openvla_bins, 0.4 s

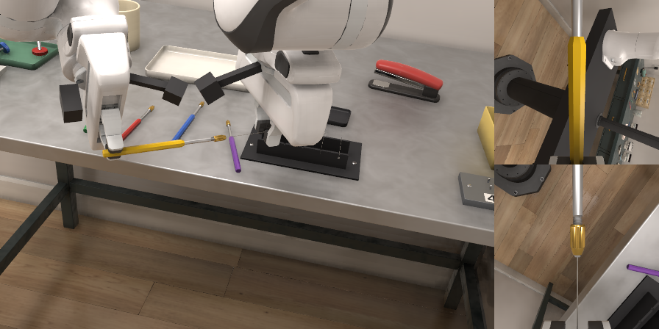R 28 -47 766, -16 82 55, -37 -57 74, 16. L -163 -23 699, 26 92 -30, 28 -36 -89, 8. Camera 516, 8 -83 -56

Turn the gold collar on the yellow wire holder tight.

111 132 123 161 102 156 52 128 128 128 128 128 128 0
